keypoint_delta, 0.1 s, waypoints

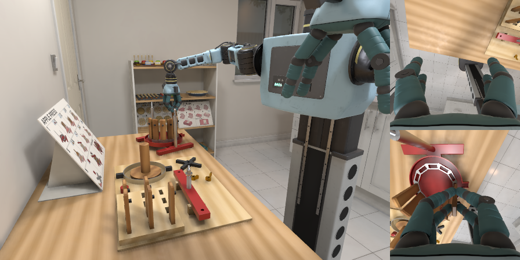R -121 253 1251, 1 100 0, 80 0 60, 0, tips 19 -5 130, 19 8 131, -19 10 132, -19 -12 132. L 194 45 326, 0 100 0, -51 0 86, 112, tips 19 66 131, 19 -66 131, -19 -66 131, -19 66 131. Base. Camera 1212, 0 28 96, 100 0 0

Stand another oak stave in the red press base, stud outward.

R500501500501500501501500501t500503499i500497499m500492497r500508497 L501500499500500501500500501 B501500500
